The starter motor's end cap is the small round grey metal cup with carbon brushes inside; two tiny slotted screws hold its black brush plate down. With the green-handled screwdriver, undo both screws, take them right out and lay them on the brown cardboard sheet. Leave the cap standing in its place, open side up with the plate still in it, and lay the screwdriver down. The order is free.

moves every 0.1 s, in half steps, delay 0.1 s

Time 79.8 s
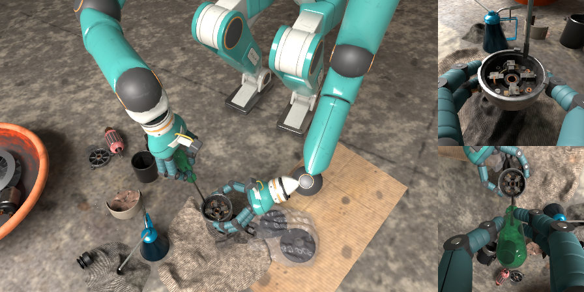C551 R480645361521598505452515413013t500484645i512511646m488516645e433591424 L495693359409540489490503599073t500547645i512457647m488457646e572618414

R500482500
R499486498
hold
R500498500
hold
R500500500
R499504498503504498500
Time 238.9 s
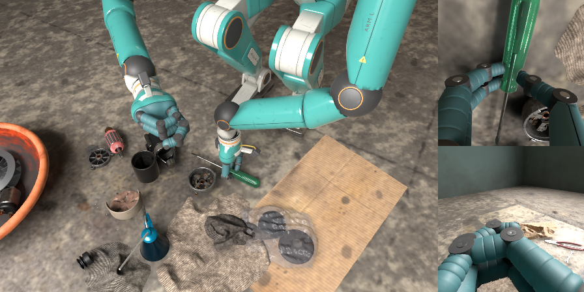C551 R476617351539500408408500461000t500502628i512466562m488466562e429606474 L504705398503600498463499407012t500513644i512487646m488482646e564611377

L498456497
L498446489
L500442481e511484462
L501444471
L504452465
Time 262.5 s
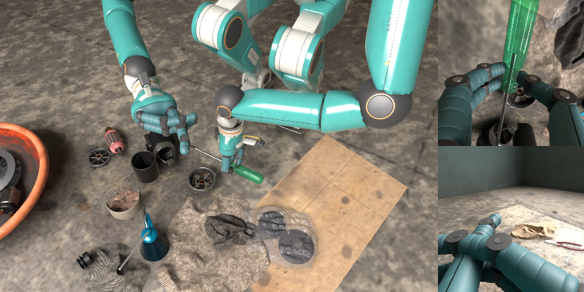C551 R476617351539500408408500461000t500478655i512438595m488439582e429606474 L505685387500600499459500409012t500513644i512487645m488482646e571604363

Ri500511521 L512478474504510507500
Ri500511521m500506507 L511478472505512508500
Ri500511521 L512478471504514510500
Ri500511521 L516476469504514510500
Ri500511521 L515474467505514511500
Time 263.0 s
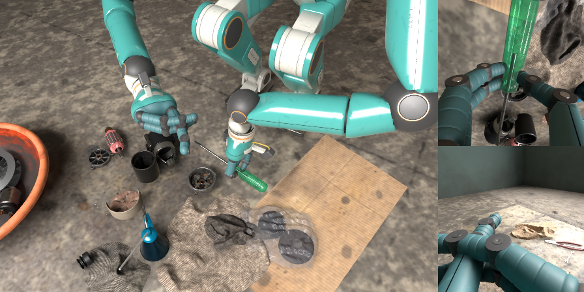C551 R476617351539500408408500461000t500478655i512438596m488439582e429606474 L508679380493600503450499413012t500513644i512487645m488482646e580598355

Ri500512521m500506507 L514472465503516512500
Ri500512521 L516472466501518513500
L516472466502518515500
L518472465502518515500
L517472463500518514500e538454474
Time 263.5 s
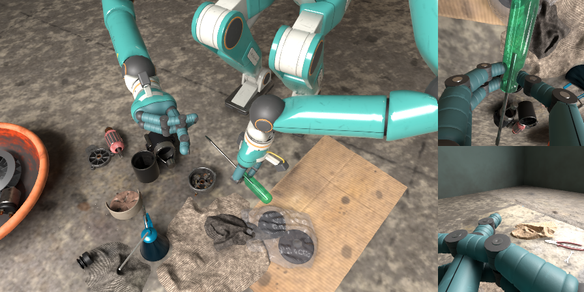C551 R476617351539500408408500461000t500478655i512438597m488439582e429606474 L513671370479598508436493424012t500513644i512487645m488482646e591588348

L514472463499518517500e536452475
L515472464497520518500
L518472465497520518500
L518474465496520519500
L515474464494520520500
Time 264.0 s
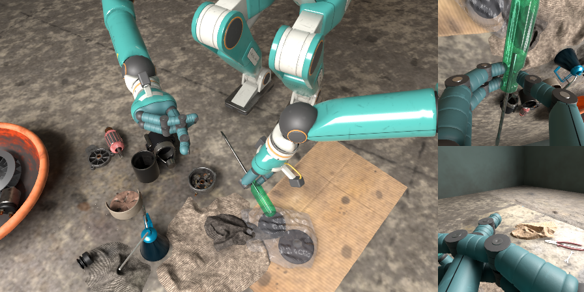C551 R476617351539500408408500461000t500478655i512438597m488439582e429606474 L517663360464593510425478437012t500513644i512487645m488482646e602575343

L515474467493520519500
L515474467491522520500
L516476469490522521500
L516478469488520522500
L513480473488520522500
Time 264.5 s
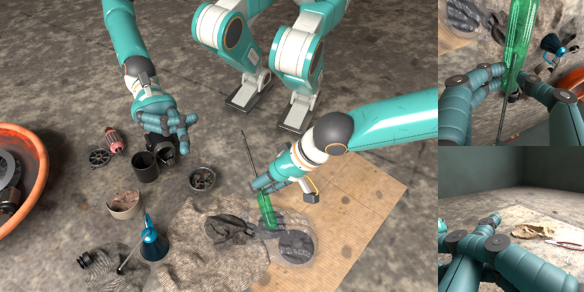C551 R476617351539500408408500461000t500478655i512438597m488439582e429606474 L521656351449585510421458456012t500513644i512487645m488482646e610564342

L513480473485520521500
L513480475483520522500
L512482478482520523500
L509484477481518522500
L509486480478518521500
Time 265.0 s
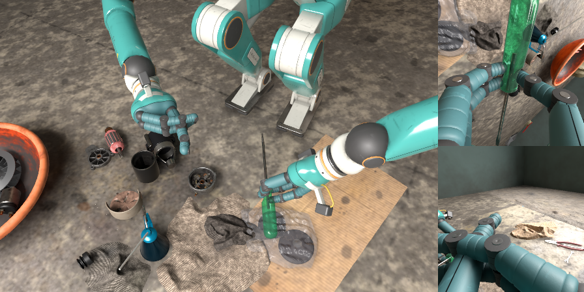C551 R476617351539500408408500461000t500478655i512438597m488439582e429606474 L523652345435576508425438477012t500513644i512487645m488482646e614555341

L508488483476518522500
L509490485476518522500
L509490487475516520500
L507492489473516522500
L506496491472514520500
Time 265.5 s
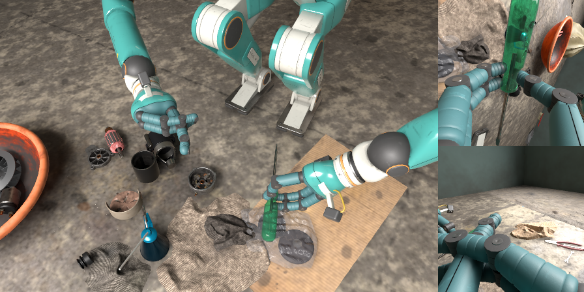C551 R476617351539500408408500461000t500478655i512438597m488439582e429606474 L525649341422563503437422505012t500513644i512487645m488482646e617554343

L503496493472514520500
L504496495470512519500e523526526
L502498496470512519500
L503502498469512518500
L499500498469510518500
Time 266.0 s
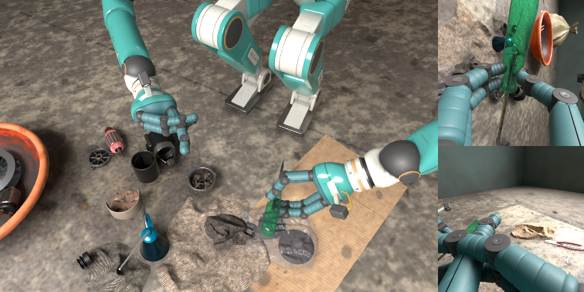C551 R476617351539500408408500461000t500478655i512438597m488439582e429606474 L526648340413548498454419535012t500513644i512487645m488482646e622560349

L501502502469508518500
L501502502469508518500
L500502500467508516500
L500502500467506516500
L501502502469506515500
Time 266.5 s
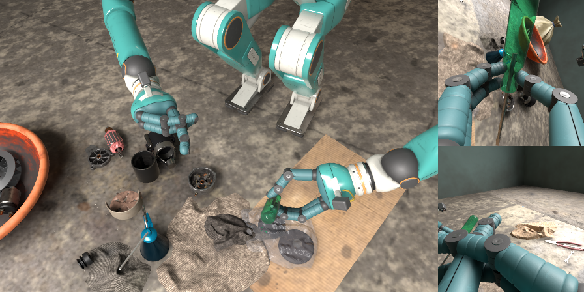C551 R476617351539500408408500461000t500478655i512438597m488439582e429606474 L525648340406533493470428562012t500513644i512487645m488482646e624569354

L503502501468506513500
L500500500468504513500
L500502500470502512500
L500500500470502512500
L500502500471502511500
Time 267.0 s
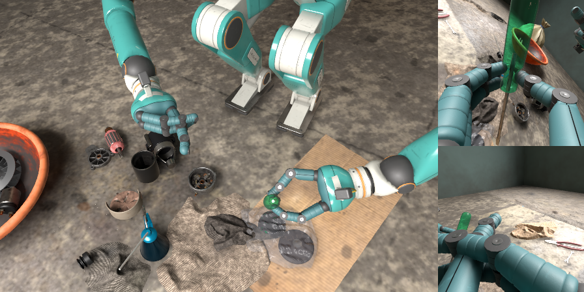C551 R476617351539500408408500461000t500478655i512438597m488439582e429606474 L526648340402519489480446582012t500513644i512487645m488482646e624576359

L500502500473502510500
L500502500473502510500
L500500500473502510500
L500500500476500511500
L500502500478500509500
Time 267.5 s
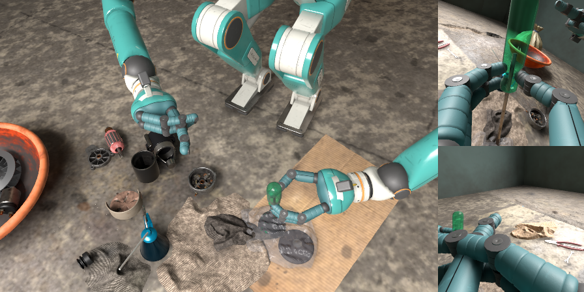C551 R476617351539500408408500461000t500478655i512438597m488439582e429606474 L526648340401507487486467593012t500513644i512487645m488482646e623582363

L498502501478500507500
L500500500480500506500
L500500500483498506500e490508499
L500500500483498506500
L500500500485500507500
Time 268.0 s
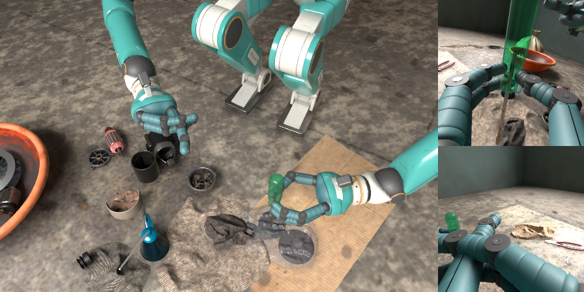C551 R476617351539500408408500461000t500478655i512438597m488439582e429606474 L526648340401497486487485598012t500513644i512487645m488482646e620586365

hold
L499500498497500499500
hold
hold
R503508508507502496500
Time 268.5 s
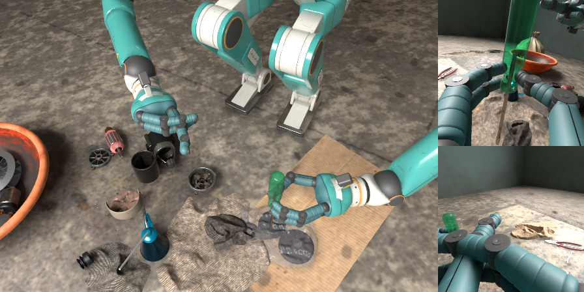C551 R476617351539500408408500461000t500478655i512438597m488439582e429606474 L526648340401497487487488598012t500513644i512487645m488482646e620587365

R505518518514504491500
R508528528520506487500
R510536534527510483500
R510538539531510482500
R510540539531510482500
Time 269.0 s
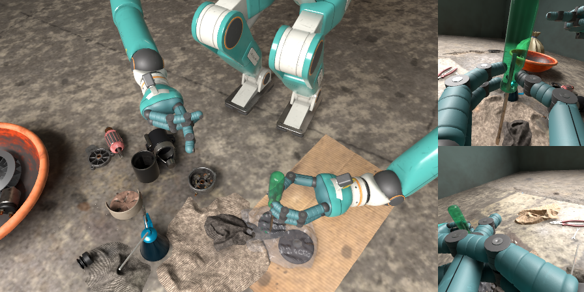C551 R478625358534515407407519469000t500478655i512438597m488439582e433608483 L526648340401497487487487598012t500513644i512487645m488482646e620587365

R510540539530510481500
R513540539530510481500
R510540539531510482500
R510540539531510482500
R510540539530510481500e519502523
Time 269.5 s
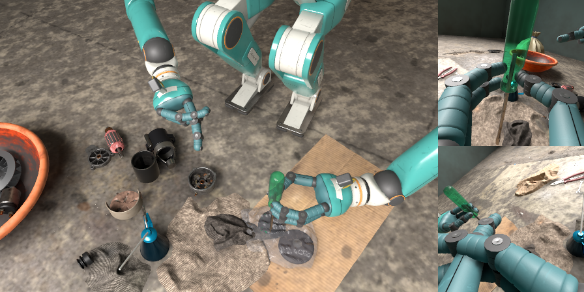C551 R481638370530538413411544489000t500478655i512438597m488439582e440610491 L526648340401497487487487598012t500513644i512487645m488482646e620587365

R510540539530510481500e516502521
R510540539531510482500e516502518
R509540537531510482500e517502515
R509540537530510481500e516502514
R510540539530510481500e515502512
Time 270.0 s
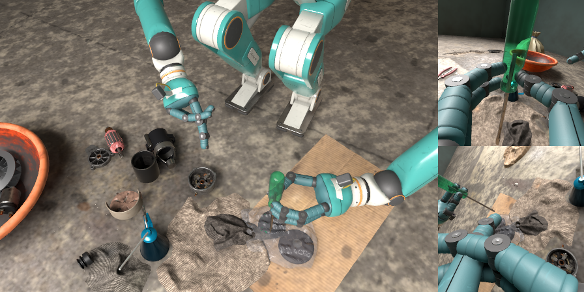C551 R484649381530557424420559512000t500478655i512438597m488439582e445610497 L526648340401497487487487598012t500513644i512487645m488482646e620587365

R510540539531510482500e513502509
R509540537531510482500e510502505
R509542537530510481500e509502504
R511546536530510481500e508502502
R512552537531510482500e507502500
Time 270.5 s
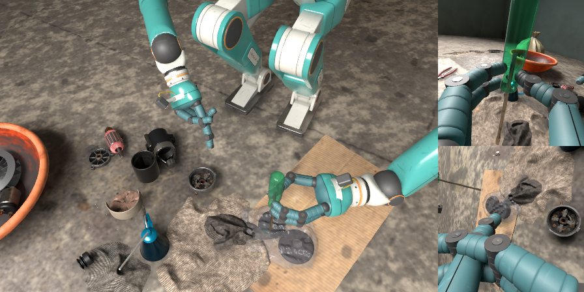C551 R487662391535571440433564538000t500478655i512438597m488439582e448611499 L526648340401497487487487598012t500513644i512487645m488482646e620587365

R513558539531510482500
R518570540529510482500
R523582540525508484500
R524592534520506490500e517508489
R526598526511504495500e518510484
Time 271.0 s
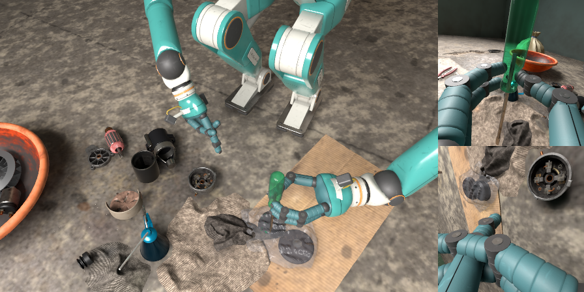C551 R492681401541578454445562556000t500478655i512438597m488439582e452612498 L526648340401497487487487598012t500513644i512487645m488482646e620587365

R528598522505502497500
R526594519
R519580514
R511562507
R505544504
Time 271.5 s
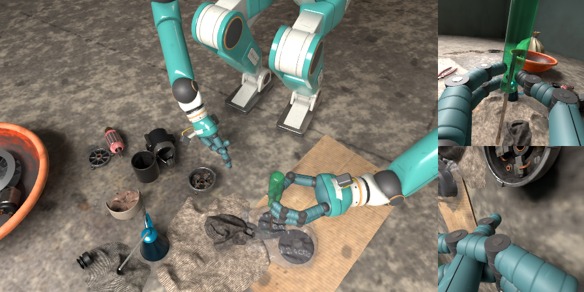C551 R498704406542579455446562558000t500478655i512438597m488439582e457615491 L526648340401497487487487598012t500513644i512487645m488482646e620587365

R501528502
R498514501
hold
hold
hold
Ri500507507
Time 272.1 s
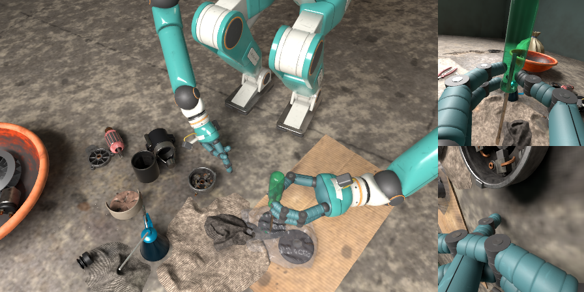C551 R498708406542579455446561558000t500478655i512438595m488439582e457616489 L526648340401497487487487598012t500513644i512487645m488482646e620587365

hold
Ri500507507
Ri500507507
Ri500507507
Ri500507507m500506507
Rt500476499i500507507
Rt500476500i500507507m500506507
Rt500476500i500507507
Rt500477500i500507507m500506507
Rt500480499i500507507m500506507
Rt500481499i500507507m500506507
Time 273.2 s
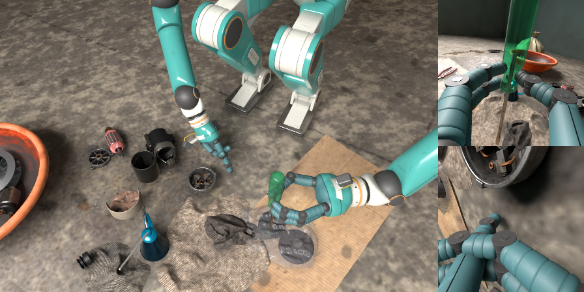C551 R498708406542579455446561558000t500479656i512443585m488441581e457616489 L526648340401497487487487598012t500513644i512487645m488482646e620587365

R500502500i500507507m500506507
R500506500i500507507
R499512498i500507507m500506507
R497514502t500477500i500507507
R494514509501500502500i500507506m500506507
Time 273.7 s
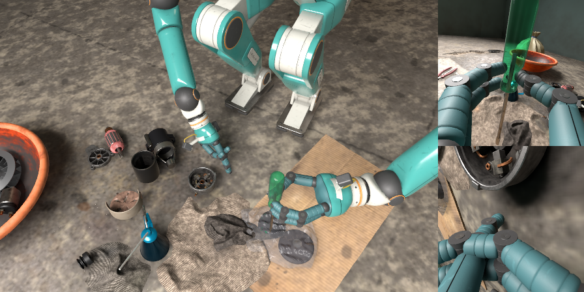C551 R498709406542578455447562557000t500482655i512444583m488441580e457616488 L526648340401497487487487598012t500513644i512487645m488482646e620587365

R489518512503500505500t500476500e492498495
R486520516505500504500t500478500m500506507e492498495
R485522517505498504500t500481500
R486524516506500506500t500486499i500507507
R490522514t500489499m500506507
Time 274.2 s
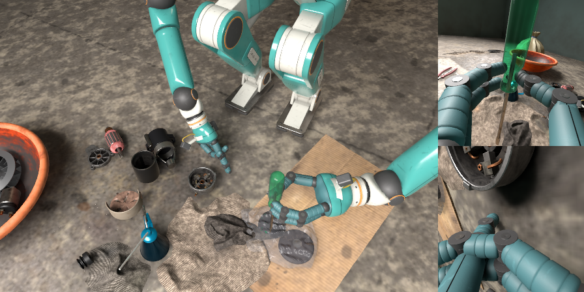C551 R496710407542579455446561557000t500473657i512444582m488441580e455615488 L526648340401497487487487598012t500513644i512487645m488482646e620587365

Ri500507507
Ri500507507
hold
R490522514508500505500i500507507
R486526516509500506500
R484530520510500508500i500507507m500506507
R482534523511500507500i500507506
R480538524513500509500t500493498
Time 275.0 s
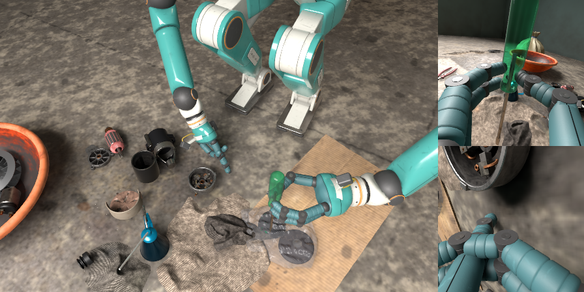C551 R496711408541579455446561558000t500470657i512445581m488441579e455615488 L526648340401497487487487598012t500513644i512487645m488482646e620587365

R482536523m500506507
Ri500507506m500506507
Rm500506507
R486532519i500507506m500506507
hold
R482536521513500509500
R480538524515500512500i500507506
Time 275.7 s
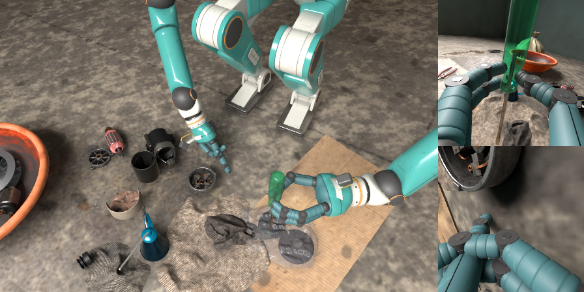C551 R495712409541580455445561558000t500465657i512446578m488441577e454615488 L526648340401497487487488598012t500513644i512487645m488482646e620587365

R477542527516500514500m500506507
R476546529517500513500m500506507
R474548530519500514500i500506506
R500500500500500500500m500506507
R500502500500500500500
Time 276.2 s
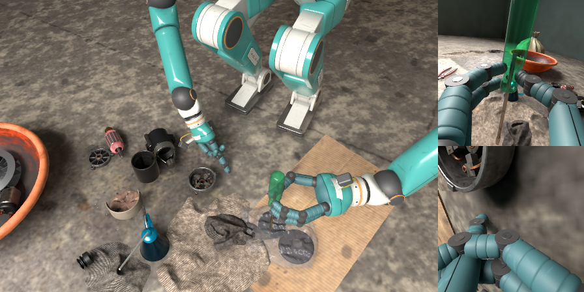C551 R494712410540581457444559558000t500461656i512447577m488440577e454615489 L526648340401497487487488598012t500513644i512487645m488482646e620587365

Rt500495499
Rt500488499
hold
Rt500491499i500504504m500504504
Rt500500498i500506516m500506514
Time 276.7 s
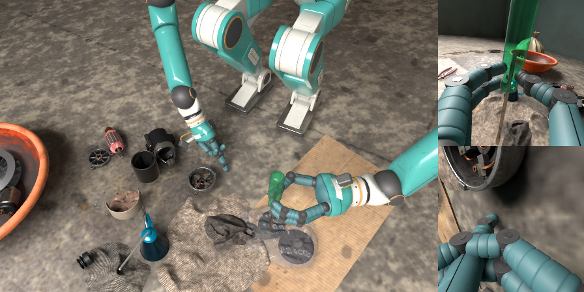C551 R495710409541579455445561557000t500474656i512448578m488441579e454615489 L526648340401497487487487598012t500513644i512487645m488482646e620587365

Rt500520495i500511537m500516539
Rt500547484i500534565m500545568
Rt500555476i500554571m500563571
Rt500553473i500565566
Rt500551473i500567557m500569554
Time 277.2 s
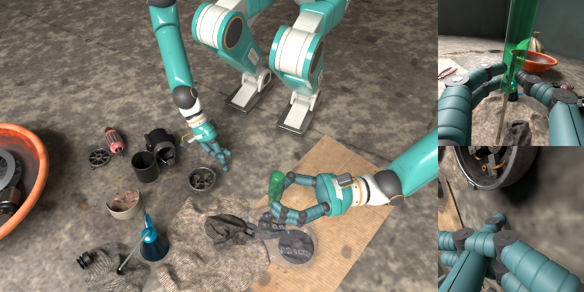C551 R497709407542578454446562556000t500487655i512442606m488441606e455615489 L526648340401497487487488598012t500513644i512487645m488482646e620587365

Rt500550471i500552545m500560547
Rt500543474i500540538m500546541
Rt500528482i500507501m500508505
R477532527t500518480i500512453m500511459
Rt500515477i500547428m500545430
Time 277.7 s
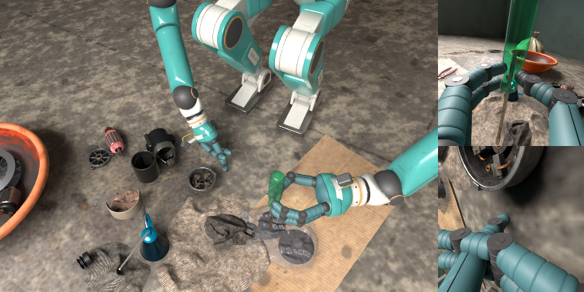C551 R497708406542578453446563556000t500495650i512443579m488442578e455615488 L526648340401497487487488598012t500513644i512487645m488482646e620587365

Rt500511478i500551441m500556441
Ri500545456
Rt500499489m500541466
Rt500494495i500539464
Rt500492501i500541464m500534468
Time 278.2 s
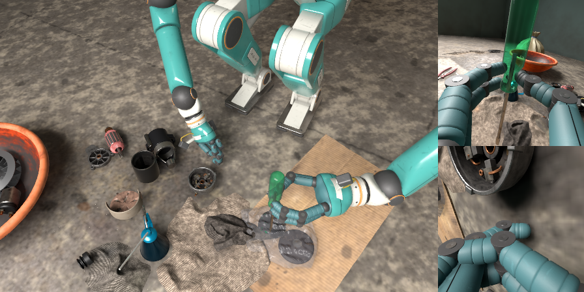C551 R495710407540580456444560558000t500515621i512456562m488460557e456615488 L526648340401497487487487598012t500513644i512487645m488482646e620587365

Rt500476515i500539463m500531468
Ri500537464
Rt500475519i500536464m500530467
Rt500475518i500535463m500529467
Rt500474519
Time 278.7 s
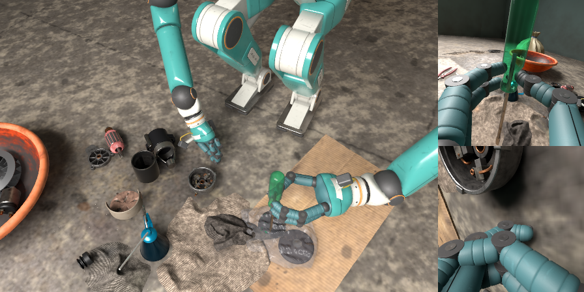C551 R494711409539582457444558559000t500515621i512458560m488461557e456615489 L526648340401497487487487598012t500513644i512487645m488482646e620587365

Rt500474519m500529466
Rt500474519
Rt500474519i500534463
Rt500474519
Rt500474520i500534462m500529465
hold
Rt500474520
hold
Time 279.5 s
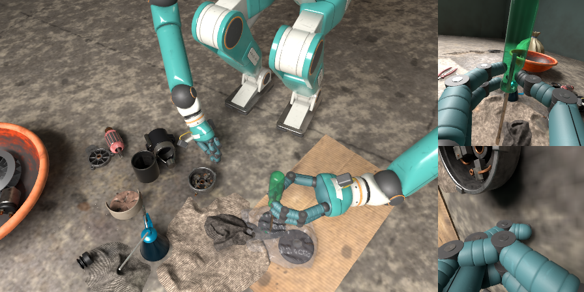C551 R493710409538582458443557560000t500514623i512459559m488461556e456615490 L526648340401497487487487598012t500513644i512487645m488482646e620587365

R505512504t500474520
R505502504
R507486503t500473519
R512466500t500472519
R506450498t500469517
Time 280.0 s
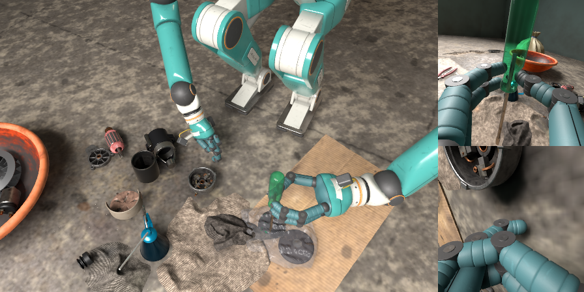C551 R494706409539582458444558559000t500507637i512460558m488461556e456614493 L526648340401497487487487598012t500513644i512487645m488482646e620587365

R500444500t500467514e490490530
R500444500t500465512
R501446502t500464509
R500458500
R500472500t500472504
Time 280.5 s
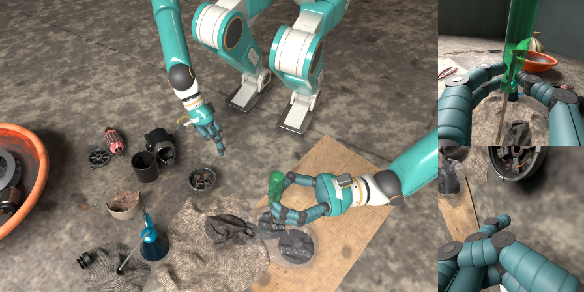C551 R494692410539581457444558559000t500487653i512460558m488461556e456612500 L526648340401497487487487598012t500513644i512487645m488482646e620587365

R500486500
Rt500477502
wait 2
R500500500t500489501i500524466m500524466
Rt500499500i500505482m500503484
Rt500524494i500488525m500488531
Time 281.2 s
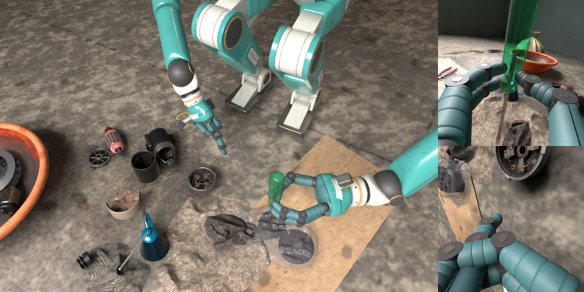C551 R494690410539581457444558559000t500481655i512460558m488460556e455612501 L526648340401497487487487598012t500513644i512487645m488482646e620587365

Rt500546481i500519581m500523587
Rt500544476i500554590m500550590
Rt500538476i500563576m500559575
Rt500531479m500563560
Rt500528480i500561549m500565555
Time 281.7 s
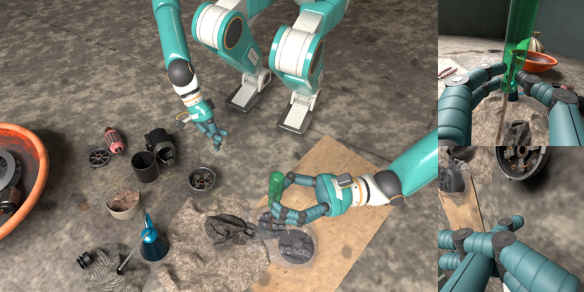C551 R494690410539581457444558559000t500512644i512442607m488441602e455612501 L526648340401497487487487598012t500513644i512487645m488482646e620587365

Rt500523483i500563547m500563552
Rt500522483i500569548m500564550
Rt500520484i500564548m500567547
Rt500518485i500562547
Rt500518485i500566548m500565546
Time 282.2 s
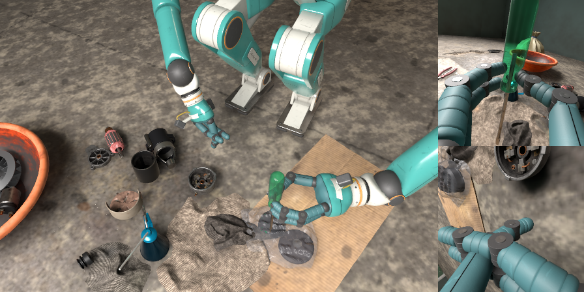C551 R494690410539581457444558559000t500521637i512442608m488441607e455612501 L526648340401497487487487598012t500513644i512487645m488482646e620587365

Rt500517485i500562547m500563547
Ri500567548m500569550
Rt500516487i500562545m500564549
Rm500567550
Rt500515489i500562543m500562547
hold
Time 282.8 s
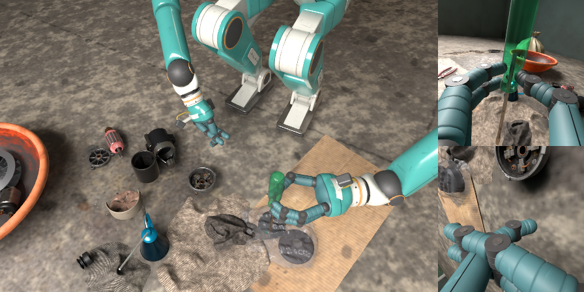C551 R494690410539581457444558559000t500523634i512444613m488442609e455612501 L526648340401497487487487598012t500513644i512487645m488482646e620587365

Rt500514490i500551538m500549540
Rt500506494i500522523m500520524
Rt500499494i500502476m500504474
Rt500493491i500521432m500527432
Rt500489494i500550430m500556430
Rt500489498i500551451m500553453
Rt500487503i500538467
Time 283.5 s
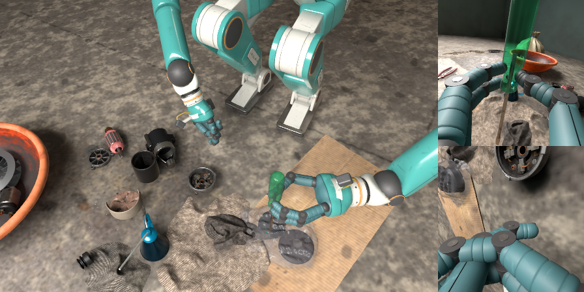C551 R494690410539581457444558559000t500523620i512461558m488462554e455612501 L526648340401497487487487598012t500513644i512487645m488482646e620587365

Rt500488505i500531473
Rt500482510
Rt500486508
Rt500488507m500533473
Rt500487507
hold
Rt500488508i500531473
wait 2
Rt500487508
Rt500487509m500534472
hold
Rt500494497i500531471m500533471
Rt500485506i500530471
Rt500484511i500530470m500532470
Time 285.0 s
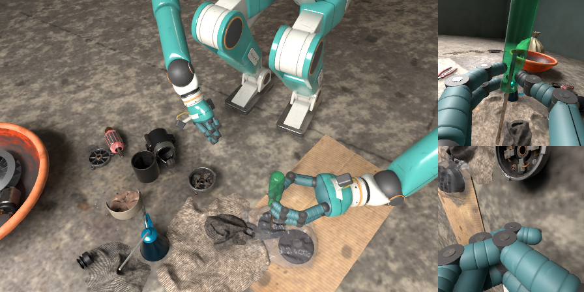C551 R494690410539581457444558559000t500523610i512464555m488463554e455612501 L526648340401497487487487598012t500513644i512487645m488482646e620587365

Rt500485513i500529469m500532469
Rt500479521
Rt500478522m500531468
Rt500476522i500529468
Rt500473520
